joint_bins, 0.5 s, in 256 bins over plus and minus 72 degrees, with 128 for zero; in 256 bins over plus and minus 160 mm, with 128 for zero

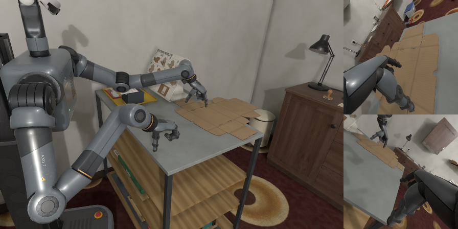R joints -1 34 -17 142 19 -75 21, 488 -164 938, 23 8 -97, 91 34 25, 71, tips 17 -13 122, 29 105 124, 6 44 75, -13 40 67. L joints 52 23 -16 62 30 -77 -2, 750 244 906, -8 14 -99, -95 29 12, 70, tips 17 12 122, 29 -105 123, 6 -44 75, -13 -40 67. Torso joints 620. Base. Camera 307 -894 1447, 23 86 -46, 97 -23 5

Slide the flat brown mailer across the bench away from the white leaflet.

128 128 128 128 128 128 128 188 128 128 128 128 128 128 128 128 128 128 128 128 127 126 126 120 128 136 126 187 128 128 128 128 128 128 128 128 128 128 128 128 128 128 128 128
